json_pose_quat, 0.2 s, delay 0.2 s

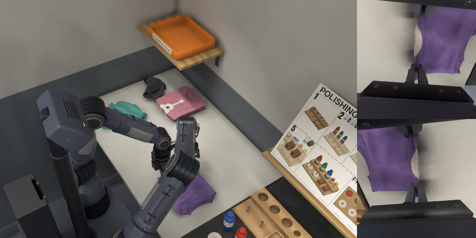R 486 40 56, 0 -13 -99, 0 99 -13, 7. L 362 41 54, 0 -12 -99, -1 -99 12, 7. Base. Camera -160 -780 1404, 40 57 -72, 83 -56 3
{"right": {"position": [0.486, 0.040, 0.056], "rotation": [0.001, 0.002, 0.998, -0.063], "gripper": 0.007}, "left": {"position": [0.362, 0.041, 0.054], "rotation": [0.061, 0.998, -0.005, 0.000], "gripper": 0.007}, "base": [0.000, 0.000, 0.000]}

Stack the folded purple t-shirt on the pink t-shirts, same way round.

{"right": {"position": [0.486, 0.027, 0.096], "rotation": [0.003, 0.002, 0.999, -0.050], "gripper": 0.005}, "left": {"position": [0.362, 0.028, 0.095], "rotation": [0.049, 0.999, -0.004, 0.001], "gripper": 0.004}}
